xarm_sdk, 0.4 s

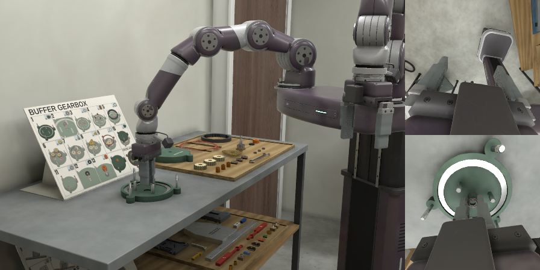R 549 -251 43, -1 0 -100, -77 -64 1, 20. L 248 341 274, 0 0 -100, 0 -100 0, 94. Base. Camera 980 1118 483, -40 -89 -20, -91 41 1
right.set_servo_cartesian([548.7, -251.1, 43.3, 179.6, 0.4, -50.3])
right.set_gripper_position(183)
left.set_servo_cartesian([248.2, 340.8, 273.8, -180.0, 0.0, 0.0])
left.set_gripper_position(850)
base.move(0.0, 0.0, 0.0)

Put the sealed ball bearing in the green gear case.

right.set_servo_cartesian([548.7, -251.3, 26.3, 179.8, 0.2, -50.2])
right.set_gripper_position(0)
left.set_servo_cartesian([248.1, 340.8, 273.7, -180.0, 0.0, 0.0])
base.move(0.0, 0.1, 0.0)
